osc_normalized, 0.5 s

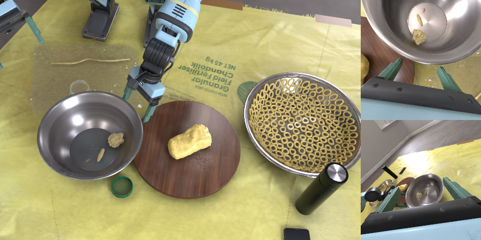R 465 -180 329, 66 66 -36, 61 -75 -27, 110. L 419 106 89, 30 -26 -92, -67 -74 -1, 90. Camera 1102 250 1124, -54 0 -84, -13 99 8

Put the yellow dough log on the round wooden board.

[0.000, 0.001, 0.000, 0.000, 0.000, 0.000, -1.00, 0.196, -0.177, -0.016, 0.000, 0.000, 0.000, -0.64]
